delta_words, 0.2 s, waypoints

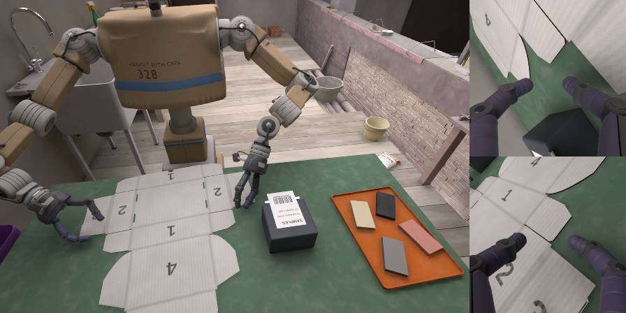R -431 573 372, 82 51 -26, -52 48 -71, 45, tips 0 -32 146, 0 30 147. L -4 568 434, -35 67 -65, 47 73 50, 32, tips 0 24 146, 0 -24 147. Base. Camera 615, -3 66 75, 100 5 0

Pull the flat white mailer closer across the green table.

R left 2 down 14 away 6 tipaway 0 close 1t500500500i500500500 L left 2 down 15 away 5 tipaway 0 open 1i500500500 B500500500
